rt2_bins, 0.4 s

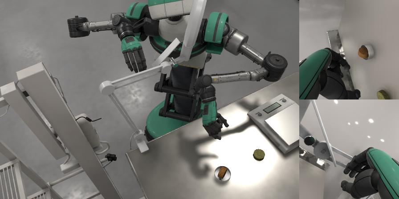R 461 0 1291, 53 41 -74, 58 46 67, 14, tips 15 32 124, 21 61 125, 4 61 125, -12 62 122, -28 64 109. L 503 335 1036, 13 75 -65, -97 24 9, 33, tips 15 -14 125, 15 -80 125, 6 -44 74, -10 -40 66, -22 -39 59. Camera 1173 408 2170, -52 -30 -80, -34 93 -12

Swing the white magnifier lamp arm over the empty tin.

0 146 148 128 128 129 109 216 128 128 128 128 128 128 128 128 128 128 128 128 128 128 128 128 128 128 128 128 128 167 128 128 128 128 128 128 128 128 128 128 128 128 128 128 128
